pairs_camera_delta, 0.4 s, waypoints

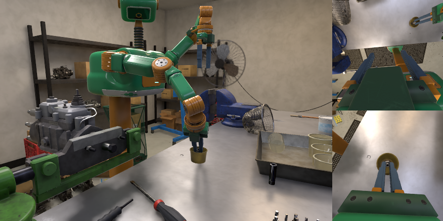R 121 145 790, 17 70 70, 95 7 -30, 10. L 173 -206 954, 0 98 18, -58 15 -80, 80. Camera 340, 0 -98 -18

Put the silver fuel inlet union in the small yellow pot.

R: position x=+2 y=+5 z=+4 rotation rx=+0.0 ry=+0.1 rz=-0.4 grip=+15 | L: position x=+0 y=+0 z=+0 rotation rx=+0.1 ry=+0.0 rz=+0.0
